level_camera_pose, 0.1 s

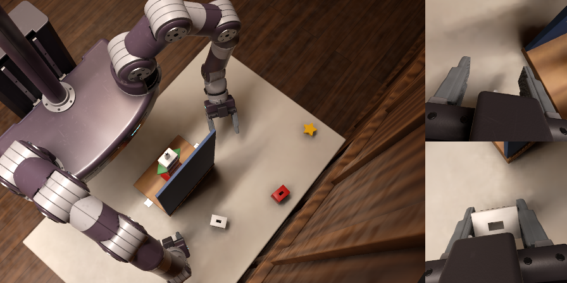R -124 1432 104, -18 88 43, 92 0 39, 56. L 59 1397 466, 19 71 -68, -96 -1 -27, 71. Base. Camera 1487, 1 96 30, 100 -1 0
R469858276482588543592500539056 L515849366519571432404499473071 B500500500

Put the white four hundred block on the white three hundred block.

R466846278481588544592500539049
